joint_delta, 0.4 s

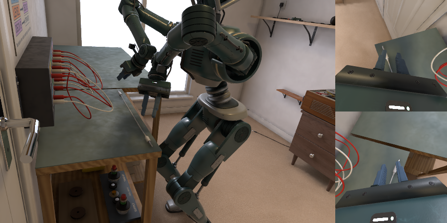R joints 117 21 -125 131 -100 98 -17, 371 -198 101, 38 -59 -72, -85 -52 -2, 26. L joints 115 26 -124 131 -104 99 -20, 377 213 100, 38 58 -72, 85 -53 2, 26. Torso joints 317. Base. Camera 647 913 448, -40 -82 -41, -91 39 11

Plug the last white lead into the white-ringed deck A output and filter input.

R439469489370606524604500 L446479483387588524603500 B500500500
